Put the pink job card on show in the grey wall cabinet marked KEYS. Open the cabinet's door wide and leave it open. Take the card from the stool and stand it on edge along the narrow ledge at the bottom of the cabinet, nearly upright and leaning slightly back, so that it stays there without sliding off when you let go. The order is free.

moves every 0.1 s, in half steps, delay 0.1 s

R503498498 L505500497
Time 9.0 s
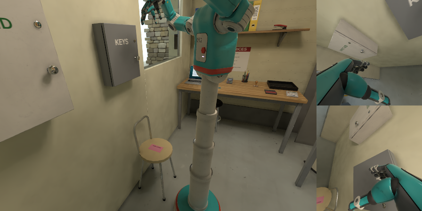C524 R493478488500600500405500470063t510492581i514569582m503570583r492570580l481569568e535476526 L498478433500600500595500530063t510508581i514431582m503430583r492430580l481431568e535454390

R503502498 L503502498
R505508497e497510499 L503508498e493518504
R505518497e496522498 L504518500e490534504
R503528498e496532498 L506528499e490544504
R503536498e496540498 L505536497e490550504
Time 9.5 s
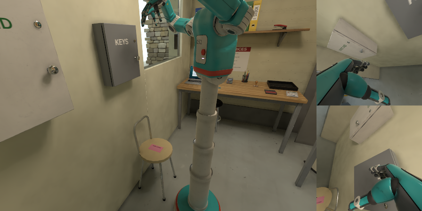C524 R493482487500600500405500470063t510492581i514569582m503570583r492570580l481569568e534479526 L498481433500600500595500530063t510508581i514431582m503430583r492430580l481431568e534458390

R504544500e497546499 L503546498e490556504
R504552500e501550502 L503552498e489560502
R505550497e500548500 L505550497e491556501
R505546497e498546501 L505546497e492554503
R503542498e497544499 L503544498e493552504
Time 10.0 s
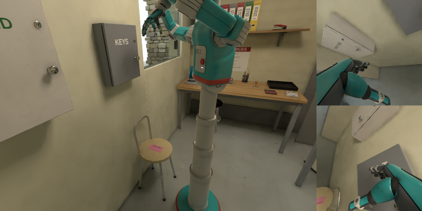C524 R493496488500600500405500470063t510492581i514569582m503570583r492570580l481569568e535493526 L498495433500600500595500530063t510508581i514431582m503430583r492430580l481431568e531475390

R503542498e497544499 L503542498e493550504
R503538498e496542498 L503540498e495548503
R503540498e497542499 L506540499e495548503
R505538497e497542499 L506540499e495546503
R505538497e496542498 L503538498e496546505
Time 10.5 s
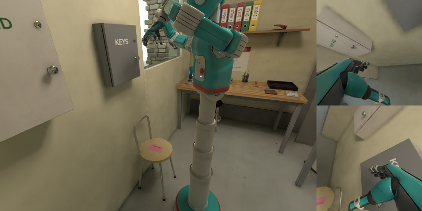C524 R493507488500600500405500470063t510492581i514569582m503570583r492570580l481569568e534505526 L498506433500600500595500530063t510508581i514431582m503430583r492430580l481431568e530488390

R503540498e496544498 L503540498e496548505
R503542498e497546499 L503544498e495552503
R503544498e497546499 L503544498e495552503
R503546498e497548499 L503546498e492554503
R504546500e497548499 L505546497e493552504
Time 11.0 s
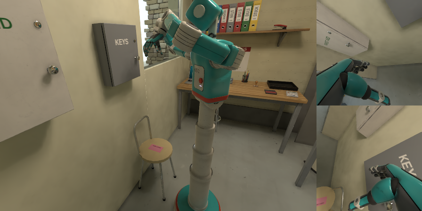C524 R492517487500600500405500470063t510492581i514569582m503570583r492570580l481569568e534514526 L498517433500600500595500530063t510508581i514431582m503430583r492430580l481431568e530498390

R504542500e497546499 L506544499e495550503
R505542497e496544498 L504542500e495550503
R505542497e496544498 L503542498e493552504
R503542498e497546499 L503544498e493552504
R503542498e494544499 L503542498e495550503
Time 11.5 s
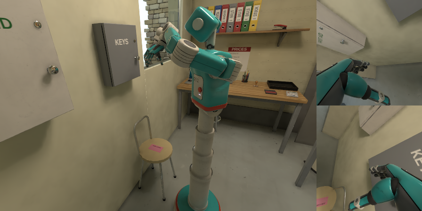C524 R493529488500600500405500470063t510492581i514569582m503570583r492570580l481569568e534527526 L498529433500600500595500530063t510508581i514431582m503430583r492430580l481431568e528512391

R503542498e494546499 L503542498e495546503
R503538498e493544497 L504538500e497542502
R503530498e488542496 L506532499e499536503
R504520500e488532496 L505522497e499528503
R504512500e494518499 L503512498
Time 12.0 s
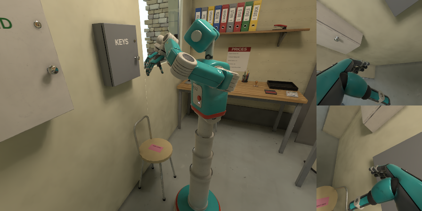C524 R493539488500600500405500470063t510492581i514569582m503570583r492570580l481569568e532538525 L498539433500600500595500530063t510508581i514431582m503430583r492430580l481431568e528523391

Re497506499
hold
hold
hold
R503504498 L503504498
R503512498e497514499 L503512498e498512501
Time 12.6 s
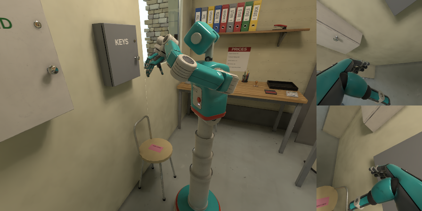C524 R493540488500600500405500470063t510492581i514569582m503570583r492570580l481569568e532541525 L498540433500600500595500530063t510508581i514431582m503430583r492430580l481431568e527525391

R503522498e493526497 L503522498e498524501
R503530498e492536498 L503532498e498534501
R503538498e494542499 L503540498e497540499
R503548498e501546502 L503548498e496546498
R503556498e510546505 L503556498e495550496
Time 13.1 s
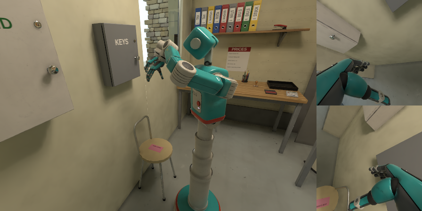C524 R493547488500600500405500470063t510492581i514569582m503570583r492570580l481569568e531548525 L498547433500600500595500530063t510508581i514431582m503430583r492430580l481431568e527532391

R503550498e504544502 L503550498e494548499
R503544498e500544500 L503546498e496544500
R502542499e497542499 L503544498e496542500
R502540499e494542499 L503540498e497540502
R503540498e496542498 L504540500e497540502
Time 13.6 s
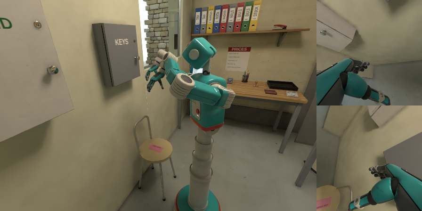C524 R492562487500600500405500470063t510492581i514569582m503570583r492570580l481569568e533562526 L498561433500600500595500530063t510508581i514431582m503430583r492430580l481431568e526546390

R503542498e500542500 L504542500e496542500
R504542500e497542499 L503540498e496542500
R504542500e497544499 L503542498e496542500
R503544498e497544499 L503544498e496544500
R503544498e500542500 L503544498e496544500
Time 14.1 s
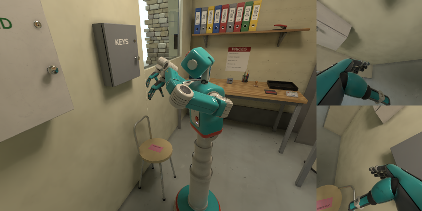C524 R493572488500600500405500470063t510492581i514569582m503570583r492570580l481569568e533571526 L498571433500600500595500530063t510508581i514431582m503430583r492430580l481431568e525555390

R503540498e497542499 L503540498e496542500
R503540498e497540499 L503540498e496540500
R503538498e496540498 L504540500e496538500
R503538498e497538499 L504540500e496538500
R502538499e503534501 L502538499e496538500
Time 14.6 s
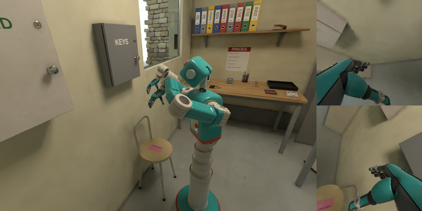C524 R493584487500600500405500470063t510492581i514569582m503570583r492570580l481569568e533584526 L498584433500600500595500530063t510508581i514431582m503430583r492430580l481431568e524568390

R503534501e500534500 L502534499e497536499
R504534500e500534500 L503536498e497536499
R503536498e502534499 L503538498e497538499
R503542498e504536500 L503542498e496542500
R503542498e499542498 L504540500e496542500
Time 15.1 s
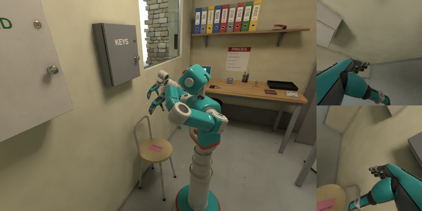C524 R492593487500600500405500470063t510492581i514569582m503570583r492570580l481569568e534591526 L498593433500600500596500530063t510508581i514431582m503430583r492430580l481431568e524575389

R504534500e486548497 L504534500e497538502
R504524500e478544495 L504524500e497530502
R504516500e489526497 L503516498e498520501
Re502506499
hold
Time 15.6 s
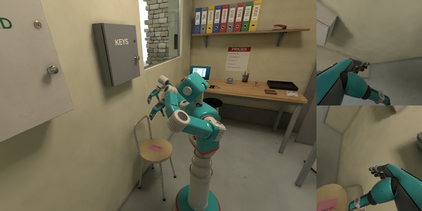C524 R493602488500600500405500470063t510492581i514569582m503570583r492570580l481569568e533601526 L498601433500600500596500530063t510508581i514431582m503430583r492430580l481431568e523584389

L504500500
hold
hold
hold
Rt500498499i500503498m500501499
Rt500492496i500509495m500506497r500504498l500501499
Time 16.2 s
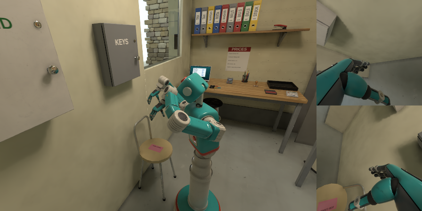C524 R493602488500600500405500470063t510492581i514569582m503570583r492570580l481569568e533601526 L498601433500600500595500530063t510508581i514431582m503430583r492430580l481431568e523584390

Rt500487492i500515491m500513493r500509495l500505496
Rt500486490i500515490m500515491r500515491l499511491
Rt500490492i500510492m500511492l498513489
Rt500495495m500507494r500508494
Rr500505495
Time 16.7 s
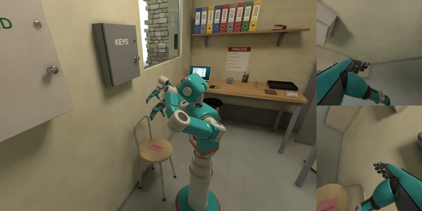C524 R493602488500600500405500470063t510478572i514586572m503585574r492583573l481577561e533601526 L498601433500600500595500530063t510508581i514431582m503430583r492430580l481431568e523584389

Rt500499499r500503497l499503496
Rt500500501m500499500r500500499l500501499 L502500496
R503496498492500495500t500504503i500498502m500498501r500499501 L501504490507504500500e505502481
R504494495482502490500t500502502i500497503m500497503r500497503l501499501 L496510479518508498500e510506459
R506490491469502479500t500506504m500499501 L491520459532516494500e519522425
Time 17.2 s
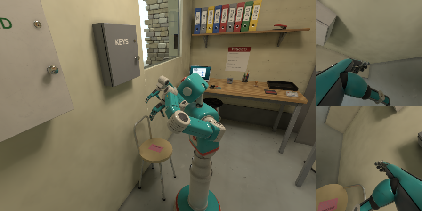C524 R493602487502600498405501470063t510476571i514587570m502587571r492587569l480582556e533601526 L498602433500600502596499529063t510508581i514431582m503430583r492430580l481431568e524584388

R508488490455504469500t500515508i500492505m500495502r500496503l501498503 L489530441547522492500e528552401
R510486489444504462500t500502501i500498501m500498501 L490540424560522491500
R510484489440502460500t500505503i500494503m500496502r500496502l501497503 L496548411566518490500
R512480488439496458500t500492496i500500501m500498503 L509554400567510491500
R512476488440486457500t500497499i500497502m500497503r500497502l501497503 L521558393567502491500
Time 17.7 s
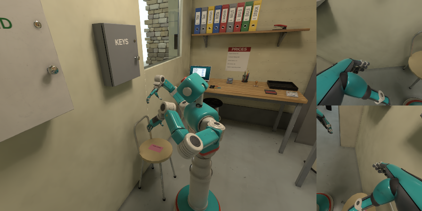C524 R495598484528586457406515469063t510485576i514581575m503583574r492582573l481579559e536600527 L495610417511589544598484508063t510508581i514431582m503430583r492430580l481431568e534601362

R512472488443478457500t500499500i500499501m500497503r500498502 L532560391561494493500
R512468485446470458500t500505503i500496502m500498501r500497503l500497503 L539558391554490492500
R512464485449464459500t500500501i500498502m500497502l500498502 L547556393542488493500
R510460486453458461500t500503502i500497503m500496503r500496502l500497502 L552556397530486491500
R509458488454452463500t500502501i500498502 L557554402517486489500
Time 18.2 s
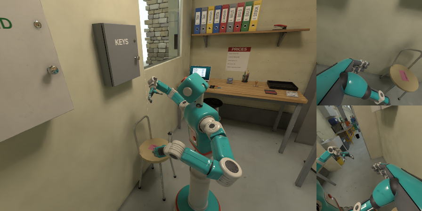C524 R498589480566537435425527439063t510485577i514577578m503579577r492578576l481575563e530603525 L503625390513553584597475501063t510508581i514431582m503430583r492430580l481431568e567616347

R509456488456448464500t500509503i500494502m500497501r500496502l500497502 L562550406504490488500
R509452488460446466500t500502500i500497501m500497501 L560542414486494485500
R510450489462444469500t500505502i500492503m500497501r500497502l500497503 L555534426473498484500
R509450492464442468500t501517503i500487504m500494501 L543526448473502486500
R507450493464440468500t500501501i500497501m500496502r500496502l500497502e453512451 L528516469479502489500
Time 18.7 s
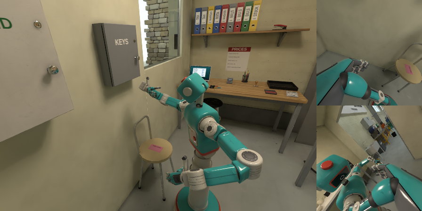C524 R501575478595490470471513405063t510489579i514572581m503573580r492573579l481572565e513610515 L518637366511554584593464511063t510508581i514431582m503430583r492430580l481431568e583606348

R505448497467440469500t500499501i500502500r500497501 L515506486
R504448500467440469500t500501500i500498501m500500501r500496501l500497502
R505448504468440468500t500497499i500501500m500498500
R506448506469438470500t500506501i500494501m500496501r500497500l500497502
R504450510469438470500t500499500i500501499m500496500l500498501
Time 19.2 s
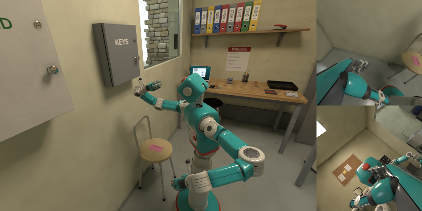C524 R501561479587462531526483405061t510496582i514565583m503569582r492569580l481568568e502613502 L521639362514560578591461513063t510508581i514431582m503430583r492430580l481431568e585604349

R499450514471438468500t500503500i500499499m500496500r500497500l500498501e478506450
R497452518473436467500t500510501i500501500m500498500e482500455
R498452523476436468500t500502500i500503499m500498500r500497500l500499500e484500456
R495454529478436469500t500506500i500502499m500497500
R489458535479434470500t500496499i500501498m500499500r500499500
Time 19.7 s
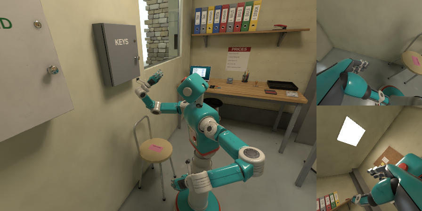C524 R499546484535458584564446446052t510502583i514562584m503564583r492564580l482563570e496615487 L521639362514560578591461513063t510508581i514431582m503430583r492430580l481431568e585604349

R484462543482432471500t500497500i500502499
R481464549484430474500i500501499
R476468560489428479500e496492479
R469476568493426485500e499490494
R461486578499426494500e501500513
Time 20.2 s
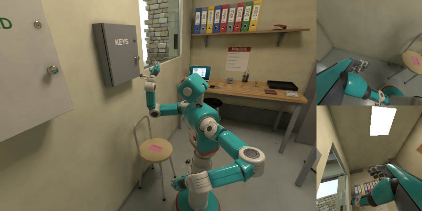C524 R493538495474469591567426494055t510498582i514563583m503563583r492564580l482562571e494613480 L521639361514560578591461513063t510508581i514431582m503430583r492430580l481431568e585604349

R454494582502426503500e506508532
R453502583506430513500e511518548
R457508578508440516500e514522550
R470510561504456514500
R482506539502472511500
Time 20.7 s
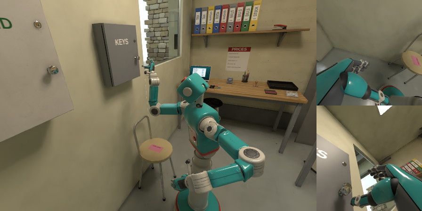C524 R480536515427463557562428533055t510498582i514563583m503563583r492564580l482563571e496616489 L521639362514560578591461513063t510508581i514431582m503430583r492430580l481431568e585604349

R493502519501486506500 L503500501
R499500506
hold
hold
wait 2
R505498504 L504498502
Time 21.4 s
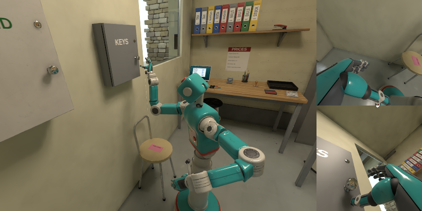C524 R477537520422458546560431540055t510498582i514563583m503563583r492564580l482563571e498617492 L521639362514560578591461513063t510508581i514431582m503430583r492430580l481431568e585604349

hold
R504500502 L504500502
L504500502
hold
hold
R498496504
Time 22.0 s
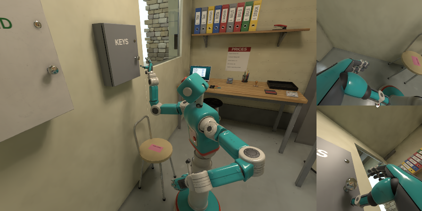C524 R477537520422459547560431540055t510498582i514563583m503563583r492564580l482563571e498617492 L522639362514560578591461513063t510508581i514431582m503430583r492430580l481431568e585604349

R493494507i500501500m500499500r500499500l500501500
R485490514t500509501i500497500m500497500
R478484518t500503500r500497500l500499500
R473482521t500508500i500496500
R473482521t500499499m500498500r500496500l500497501
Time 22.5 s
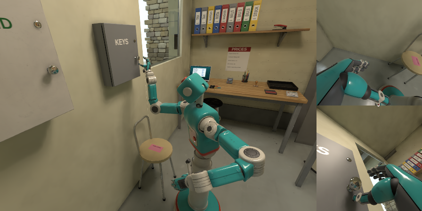C524 R472534523422459547560431540048t510503583i514561583m503561583r492562580l482562571e497614492 L522639362514560578591461513063t510508581i514431582m503430583r492430580l481431568e585604349

R473482521t500503500i500498500m500497500
R477484519t500513499i500492500m500494500r500496500l500497501
R482488513t500503500i500499500m500499500
R489492509t501512498i500494500m500496500r500495500l500495501
R496496505t500504500m500495500r500495500l500494500
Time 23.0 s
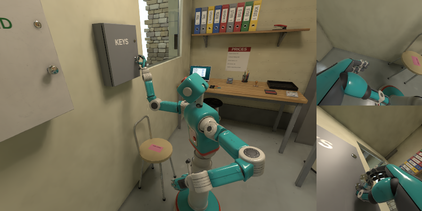C524 R466530527422459547560431540035t510511582i514556583m503557583r492557580l482559572e496607491 L522639362514560578591461513063t510508581i514431582m503430583r492430580l481431568e585604349

Rt500504500i500498500m500495500r500495500
Rt499502500i500495499m500495500r500495500l500496500
Rt500503500i500500499m500495500r500495500l500495500
Rt500504500m500499500r500495500l500494500
Rt500507498i500496499m500498499l500496500
Rt502518493i500489498m500495498
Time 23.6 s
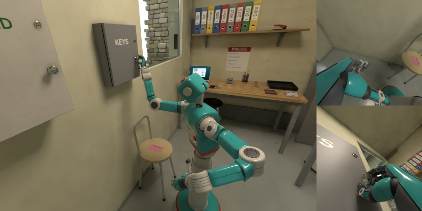C524 R465530527422459547560431540026t510517582i514553582m503552583r492548580l482548572e496606490 L522639362514560578591461513063t510508581i514431582m503430583r492430580l481431568e585604349

Rt503527486i500483496m500490497
Ri499482496m500489497
R507498500t502522489i499482496m501489497r500499500
R516498495502504499500t502520491i499481495
R527500486503510501500m501490497
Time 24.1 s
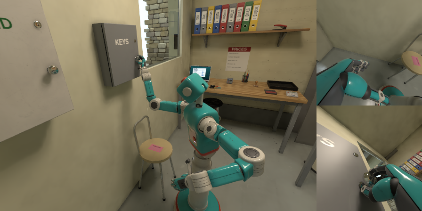C524 R465530527422458547561431539018t511523580i514551582m502550582r492546580l482547572e496606490 L521639362514560578591461513063t510508581i514431582m503430583r492430580l481431568e585604349

R543500471506518501500e495518480
R557500455508526502500
R564500444509534504500
R563500435511538503500
R560500430512538500500
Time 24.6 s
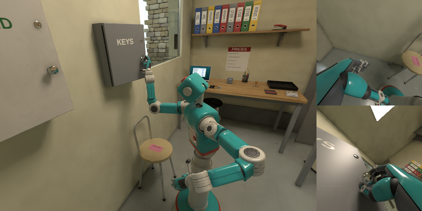C524 R478530517436453560569430520017t511523580i514551582m503549582r492546580l482547572e495611487 L522639362514560578591461513063t510508581i514431582m503430583r492430580l481431568e585603349

R554500427512538500500
R546500422513538502500
R542500420512538500500t499520491i499481495
R535500415513538499500
R529500414512538497500
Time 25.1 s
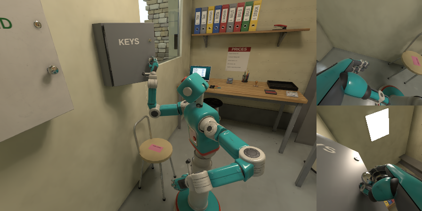C524 R491530494462445574570430484016t512524580i514551582m502548582r492546580l482547572e494615479 L522639362514560578591461513063t510508581i514431582m503430583r492430580l481431568e585604349

R522500414512540497500
R515500411512540497500
R508502410511540495500 L504498502
R501502410513540494500t498518492i500480495
R494502410513538494500
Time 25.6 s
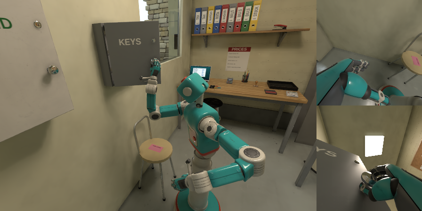C524 R495530472485439578558430457016t513524580i514552582m502547582r492546580l482547572e494614472 L522639362514560578591461513063t510508581i514431582m503430583r492430580l481431568e585603349

R487502410512538493500
R480502411511540491500t496518491m501494498e500478474
R471502412511542491500
R465502416511540491500
R460502419511540491500
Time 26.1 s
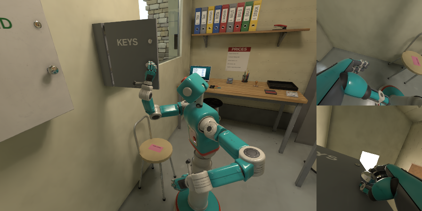C524 R489530448508433574533432435015t514524580i515552582m503547582r492546580l482547572e495609465 L522639362514560578591461513063t510508581i514431582m503430583r492430580l481431568e585603349

R457502426510538489500t494518491
R457502435510534489500
R468502452507526493500
R482502471506516494500
R493504485504508495500t492518491
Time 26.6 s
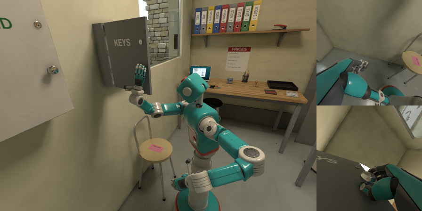C524 R479530432522428566509434425015t514524580i515551582m503546581r492546580l482547572e497601455 L522639362514560578591461513063t510508581i514431582m503430583r492430580l481431568e585603349

R500504493503504498500
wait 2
Rt497514494i499484496m501497499
Rt497505499i499494500m500499500
Rt500499500i500501500m500501500r500501500l500501500
Rt499497500i500503500m500503500r500504500l500504500
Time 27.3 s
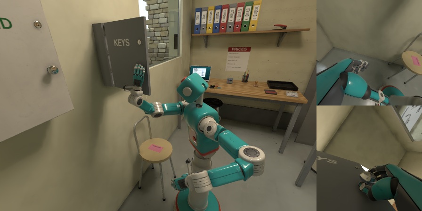C524 R479530431523428565507434425016t515523581i515551582m503546582r492546580l482547572e498600454 L522639362514560578591461513063t510508581i514431582m503430583r492430580l481431568e585603349

Rt499496500i500506500m500505500r500506500l500506500
Rt496482501i499514500m500514500r500512500l500513499
Rt494479500i499512500r500511500
Rt494482500i499504500m500507500
Rt497492500i499495500
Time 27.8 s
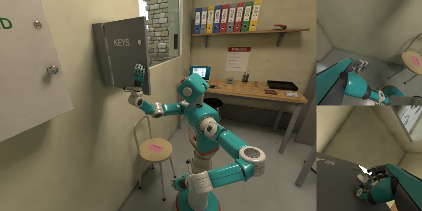C524 R479530430523427564506435424048t512504582i515565583m503560582r492558580l482561571e498601454 L522639361514560578591461513063t510508581i514431582m503430583r492430580l481431568e585603349

Rt499500500
R502500503
R501508497
R498518489
R491534475500498500500e507500484
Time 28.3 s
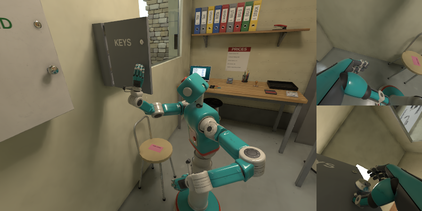C524 R478531430523427564506435424048t510502582i514560583m503560582r492560580l482562571e498601454 L522639362514560578591461513063t510508581i514431582m503430583r492430580l481431568e585604349

R484554467502492499500e508504483
R472578482506472491500e496534505
R461600501513448483500
R455610514515434479500
R454610517517432478500
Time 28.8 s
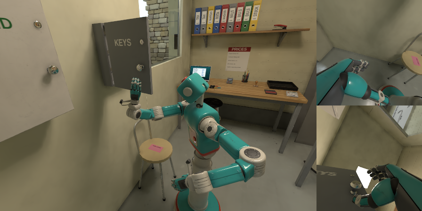C524 R469551424499422562521439423048t510502582i514559583m503560582r492560580l482562571e497613457 L522639362514560578591461513063t510508581i514431582m503430583r492430580l481431568e585603349

R455610518518434475500
R459612521519436470500
R460612527523440465500
R461610529528444462500
R463610532530448458500
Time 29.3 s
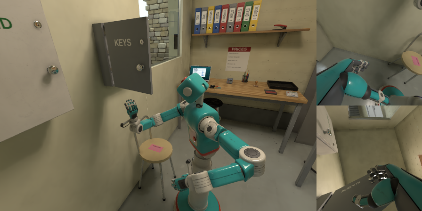C524 R457578428452420536546442433048t510502582i514559583m503560582r492560580l482562571e498628470 L522639362514560578591461513063t510508581i514431582m503430583r492430580l481431568e585603349

R464610534531450455500
R468610536534456453500e517500577
R470608539538462451500e515486573
R476606545544468449500
R480606548546474448500
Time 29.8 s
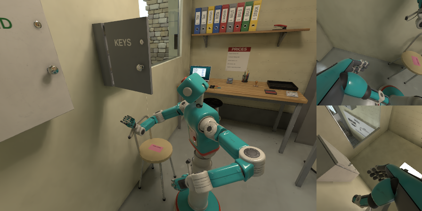C524 R447609435418445485550442436048t510502582i514559583m503560582r492560580l482562571e503632492 L522639362514560578591461513063t510508581i514431582m503430583r492430580l481431568e585604349

R487606551548482449500
R490604553553488449500t500495501i500506500m500506501r500506500l500504498
R497602556555496448500t500491500i500508500m500510501r500510500l500507497
R503598559554504450500t500492499i500508499m500509500
R512594561556512454500
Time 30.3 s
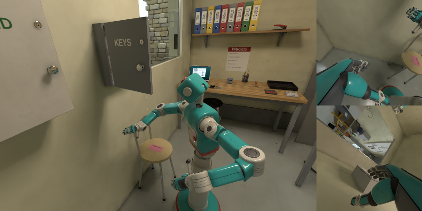C524 R443641449409509460533458415061t510495582i514566583m503567583r492567581l482566569e509623508 L522639362514560578591461513063t510508581i514431582m503430583r492430580l481431568e585604349

R517590562555520456500i500502499
R523582561549528461500
R527574559542534465500
R527560547534532472500
R526546538527526479500
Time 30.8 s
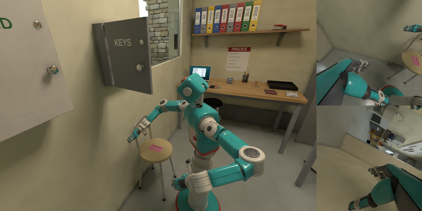C524 R448665466415553495501492400063t510493581i514567583m503570583r492570580l482568568e515624514 L522639362514560578591461513063t510508581i514431582m503430583r492430580l481431568e585604349

R524536535520526483500
R521532534518526484500
R524536539520532483500t500495498i500508496m500508496r500508496l500505497
R533546550521546480500t500488494i500515491m500512493r500513492l499512490
R542554561520562478500t500487493i500514492m500512493l499511491
